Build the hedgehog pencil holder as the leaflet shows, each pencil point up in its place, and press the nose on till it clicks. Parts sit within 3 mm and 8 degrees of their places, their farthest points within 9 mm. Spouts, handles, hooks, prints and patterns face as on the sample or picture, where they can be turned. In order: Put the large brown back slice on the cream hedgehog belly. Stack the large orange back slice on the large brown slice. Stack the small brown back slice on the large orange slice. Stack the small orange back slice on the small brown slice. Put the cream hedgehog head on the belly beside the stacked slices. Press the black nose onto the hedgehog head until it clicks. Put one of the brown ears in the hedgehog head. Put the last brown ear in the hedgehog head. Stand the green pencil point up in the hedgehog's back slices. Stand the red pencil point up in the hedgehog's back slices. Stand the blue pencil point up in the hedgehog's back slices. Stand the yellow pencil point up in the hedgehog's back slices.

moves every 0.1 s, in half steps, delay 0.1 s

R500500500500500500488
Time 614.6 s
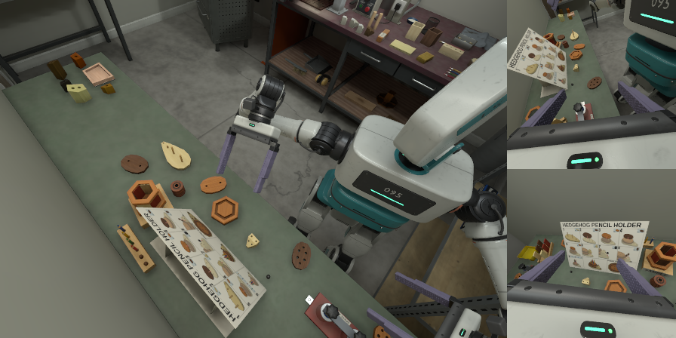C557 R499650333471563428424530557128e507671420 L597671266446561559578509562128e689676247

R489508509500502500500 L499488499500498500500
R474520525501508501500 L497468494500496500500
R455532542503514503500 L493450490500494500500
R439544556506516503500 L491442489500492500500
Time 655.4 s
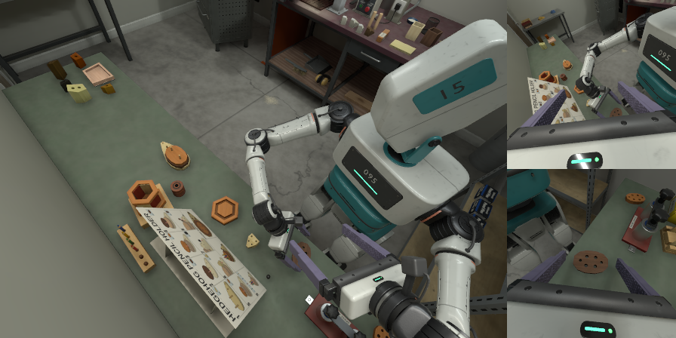C557 R562724303560577478465500406123e517680394 L547634291469561573594509532128e614652235

hold
hold
hold
R500514500
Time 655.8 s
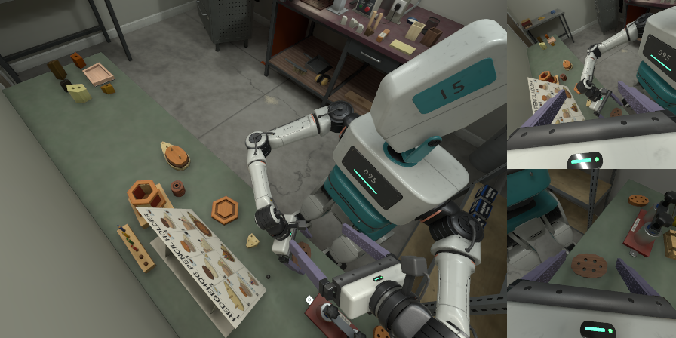C557 R564725302561577479467500405123e518680391 L546634291469561573594509532128e614652235

R500526500499500499500
R499532501
R499532501
R501526501
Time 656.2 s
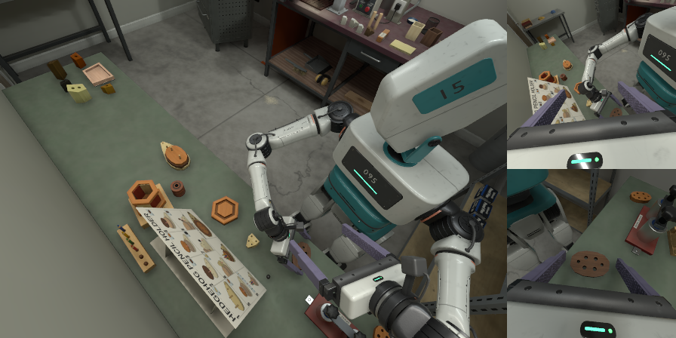C557 R564730302561576479467500405123e518683392 L546634291469561573594509532128e614652235

R500518500
R500510500
hold
hold
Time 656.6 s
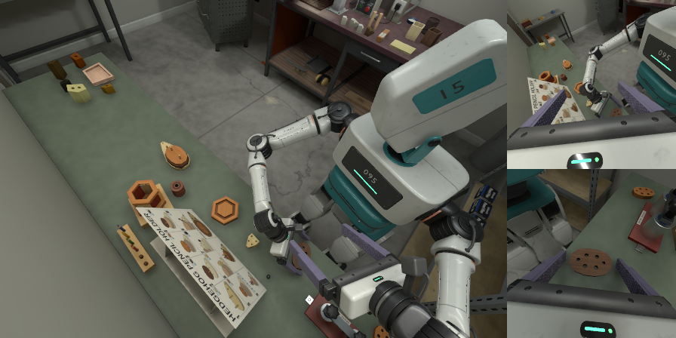C557 R564734303561576479467500405123e519685392 L546634291469561573594509532128e614652235

R500500500499502501460
R500500500499502501460
R500500500500500500460
hold
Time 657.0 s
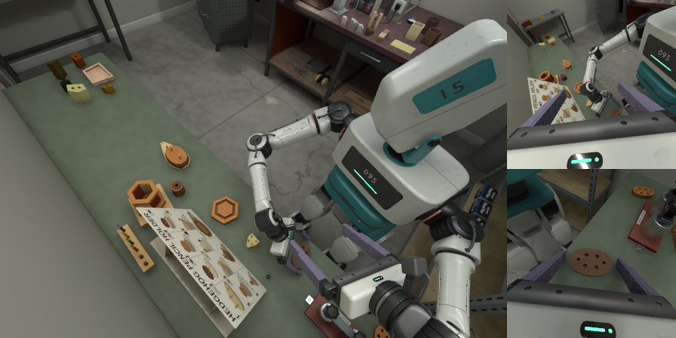C557 R564734303561576478467499406123e519685393 L546634291469561573594509532128e614652235

R500500500500500500460
R500500500500500500460
R500500500500500500490
R500500500500500500490
R500500500500500500490
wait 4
R496476502
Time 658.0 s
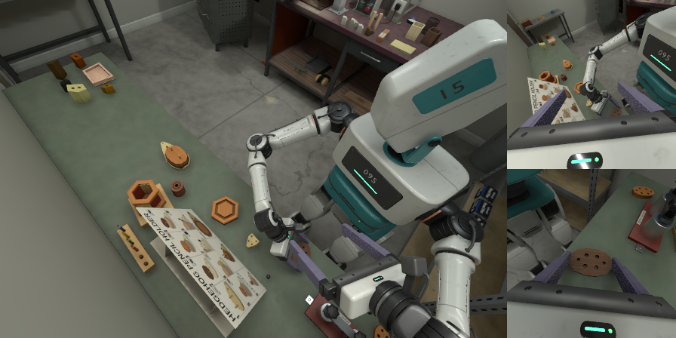C557 R564734303561576478467499406099e519685392 L546634291469561573594509532128e614652235

R489454509500504500500
R463454528500518500500
R432464549500530500500
R417468559500536497500
